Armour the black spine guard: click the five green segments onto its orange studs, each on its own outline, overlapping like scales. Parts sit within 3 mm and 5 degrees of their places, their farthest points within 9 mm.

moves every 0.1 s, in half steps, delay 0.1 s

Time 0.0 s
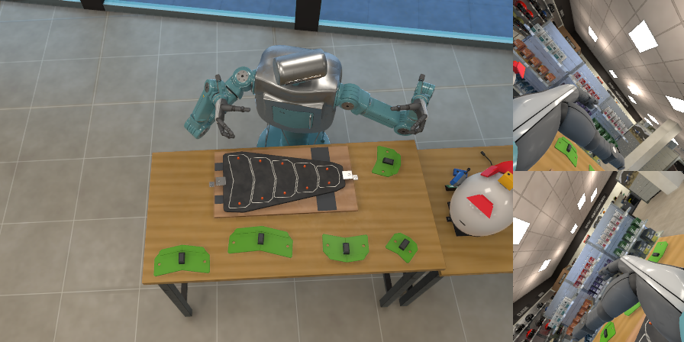C562 R471850490583483446448512416096t515488623i521606624m504606625e418924537 L624851491411485458456510589096t515512623i521394624m504394625e656935542

hold
R500496502 L500496500
R501488502e501488504 L501488502e499490498
R501476504e504480509 L501478504e499480498
R501466506e507472512 L501468506e500470502
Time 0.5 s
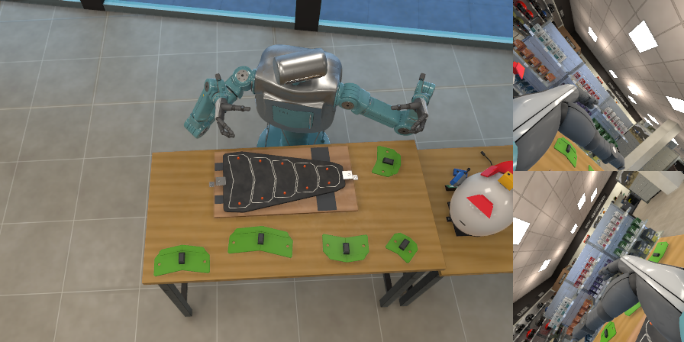C562 R471848491583483447448512416096t515488623i521606624m504606625e418922537 L624849491411484458456510589096t515512623i521394624m504394625e656933542

R501458502498500500500e507464514 L501460504498500500500e501462504
R502452500e507456512 L501450502e503452505
R500450502e510452511 L500448500e505450505
R500452502e510454511 L500452500e502452507
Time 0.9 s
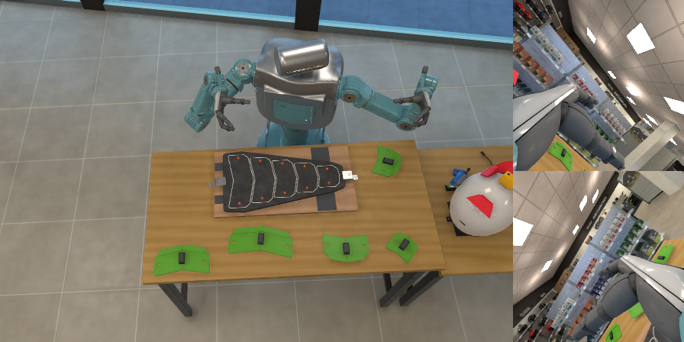C562 R471838492583482447448511415096t515488623i521606624m504606625e420914540 L624839492410484458456511589096t515512623i521394624m504394625e657925542

R500458500e509458513 L500458500e500458508
R500460498e509460514 L500460500e500460508
R500458500e509460514 L500458500e500458508
R500456500e509458514 L500458500e500456508
